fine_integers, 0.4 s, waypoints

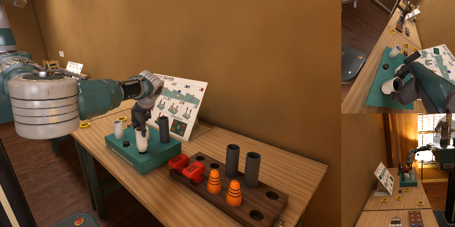R 360 -289 154, 0 -2 -100, 25 97 -2, 34, tips 14 19 124, 24 69 125, 6 68 125, -10 43 55, -22 42 50. Base. Camera 1 -892 498, 60 71 -37, 75 -66 -5
36006,-28850,15423,3999,31128,-322,3432,1443,1919,12444,2441,6898,12537,618,6804,12520,-1005,4343,5545,-2197,4210,5049,0,0,0

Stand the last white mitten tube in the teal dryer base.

36087,-28846,14573,4010,31109,-499,1975,1643,4019,11944,2279,6001,12299,618,5604,12120,-1018,4371,5525,-2160,4209,5049,7,12,1
